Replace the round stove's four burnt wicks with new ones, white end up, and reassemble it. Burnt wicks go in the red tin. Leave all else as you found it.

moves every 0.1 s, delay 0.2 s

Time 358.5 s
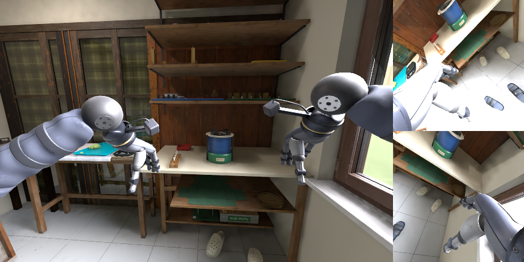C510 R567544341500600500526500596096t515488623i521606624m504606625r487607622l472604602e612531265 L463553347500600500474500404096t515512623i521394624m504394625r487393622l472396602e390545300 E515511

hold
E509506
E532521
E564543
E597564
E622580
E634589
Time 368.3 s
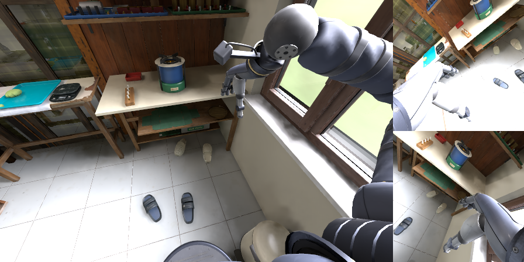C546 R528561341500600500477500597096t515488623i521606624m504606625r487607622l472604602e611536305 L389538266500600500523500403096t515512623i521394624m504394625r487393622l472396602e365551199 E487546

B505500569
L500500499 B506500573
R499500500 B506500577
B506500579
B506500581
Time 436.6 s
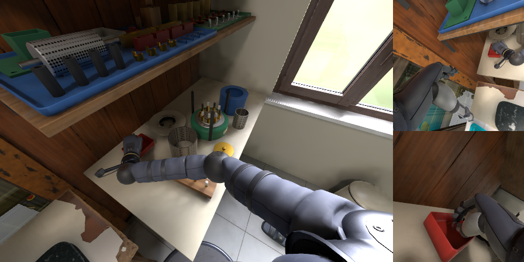C546 R426633358484576563481435574008t514536625i524557625m507560625r490542556l478542551e518596306 L389538266500600500523500403096t515512623i521394624m504394625r487393622l472396602e365550199 E487546

Rt501496500r500500505l501498506
Rr500499504l500500503
Rr500500503l500500503
Rl500500502
Rr500500502
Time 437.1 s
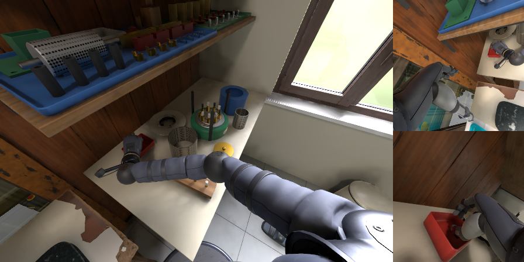C546 R426633358484576563481435574022t515528625i524565625m507566625r490542562l478540556e518596306 L389538266500600500523500403096t515512623i521394624m504394625r487393622l472396602e365550199 E487546

hold
Rr500500502l501500501
Rr500499501
R501497497r500499501
R502491493r500499501l500499501
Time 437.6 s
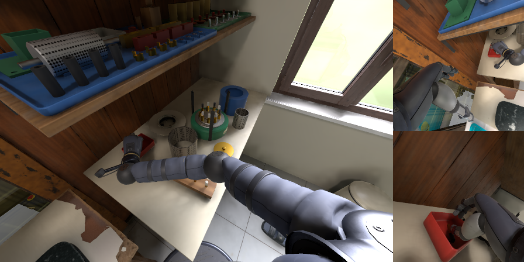C546 R426633358484576563481435574022t515528625i524565625m507566625r490541565l479540559e518596306 L389538266500600500523500403096t515512623i521394624m504394625r487393622l472396602e365550199 E487546

R503488492498500500500
R504489493496499499500
R510488494492499498500
R522485494487499496500
R533481490484498496500e533490521
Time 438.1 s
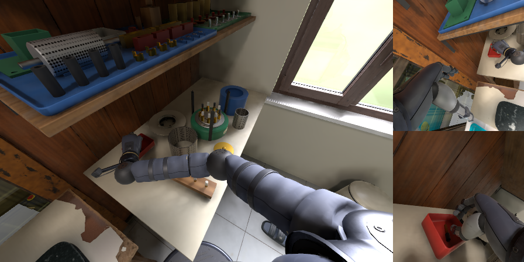C546 R429628354485581557480441578022t515528625i524565625m507566625r490540566l479539560e522596309 L389538266500600500523500403096t515512623i521394624m504394625r487393622l472396602e366550199 E487546

R542481485483497495500e539488522
R546485480483497495500e540493516
R546491475485497495500e539499509
R546496473487496495500e540502505
R547501471488495496500e542503502
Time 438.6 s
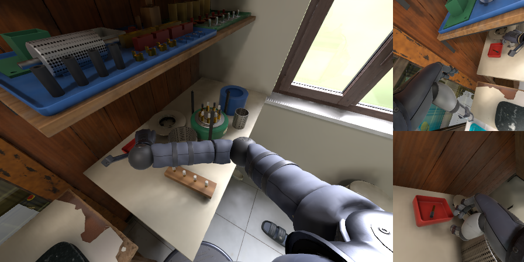C546 R451620343490595530471468590022t515528625i524565625m507566625r490540566l479539560e543592318 L389538266500600500523500403096t515512623i521394624m504394625r487393622l472396602e365550199 E487546

R545505472489493496500
R543508473490491495500
R534509478492490496500
R522510486493491497500
R511508493495494497500
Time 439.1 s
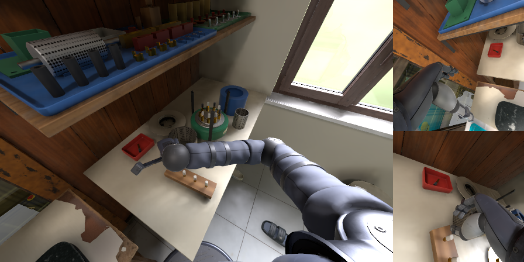C546 R473622329494599512458487590022t515528625i524565625m507566625r490540566l479539560e562594317 L389538266500600500523500403096t515512623i521394624m504394625r487393622l472396602e365550199 E487546

R504504498
hold
hold
hold
R500507499
R500514499t500505500i500497500m500496500
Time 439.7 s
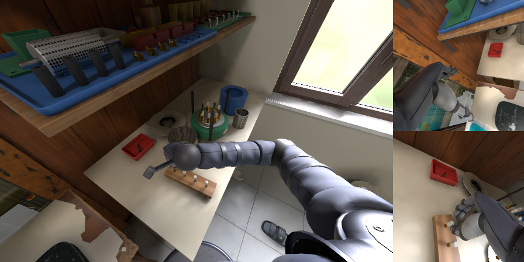C546 R477624326497600506451493587022t515528625i524565625m507566625r490540566l479539560e570594316 L389538266500600500523500403096t515512623i521394624m504394625r487393622l472396602e365550199 E487546

R500516500t500506500i500496500m500495500
R501514500i500496500m500495500
R501508500t500505500i500496500m500495500
Rt500505500i500496500m500495500
Rt500505500i500496500m500494500
